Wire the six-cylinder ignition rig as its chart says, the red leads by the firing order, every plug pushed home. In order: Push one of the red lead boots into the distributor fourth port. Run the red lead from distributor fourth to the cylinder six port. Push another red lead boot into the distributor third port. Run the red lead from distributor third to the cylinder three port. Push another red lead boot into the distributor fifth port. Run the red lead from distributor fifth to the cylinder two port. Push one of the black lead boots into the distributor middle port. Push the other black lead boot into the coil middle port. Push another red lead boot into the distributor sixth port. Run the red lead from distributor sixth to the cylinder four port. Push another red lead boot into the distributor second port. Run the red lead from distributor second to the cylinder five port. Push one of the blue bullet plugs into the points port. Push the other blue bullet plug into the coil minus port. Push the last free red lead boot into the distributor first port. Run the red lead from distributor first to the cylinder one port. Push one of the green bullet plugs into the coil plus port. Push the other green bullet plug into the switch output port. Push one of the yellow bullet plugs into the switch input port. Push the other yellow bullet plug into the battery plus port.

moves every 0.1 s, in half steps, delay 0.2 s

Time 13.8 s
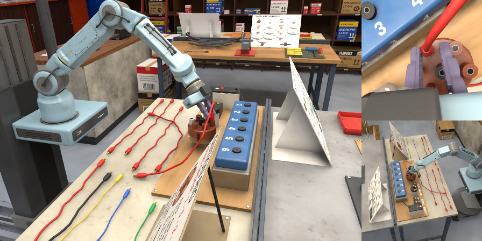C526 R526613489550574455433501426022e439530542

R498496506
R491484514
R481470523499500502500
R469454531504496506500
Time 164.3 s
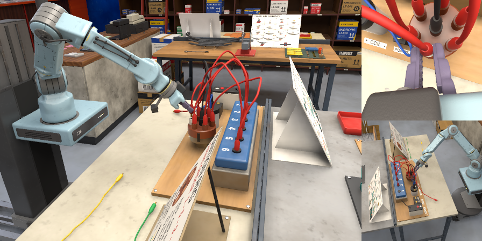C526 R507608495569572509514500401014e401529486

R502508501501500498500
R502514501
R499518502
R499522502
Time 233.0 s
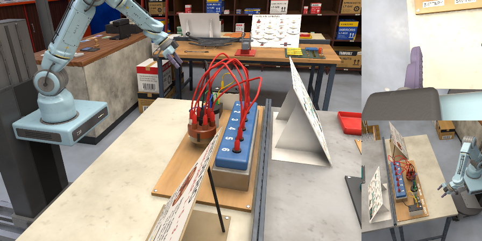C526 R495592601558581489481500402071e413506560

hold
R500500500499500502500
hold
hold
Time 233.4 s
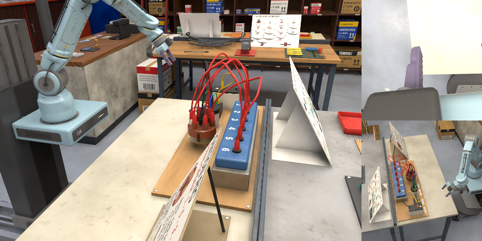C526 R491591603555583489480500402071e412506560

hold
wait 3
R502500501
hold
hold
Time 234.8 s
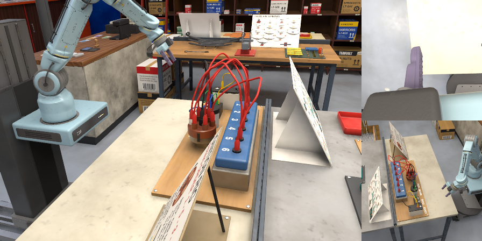C526 R491591603554583489480500402071e413506560

done
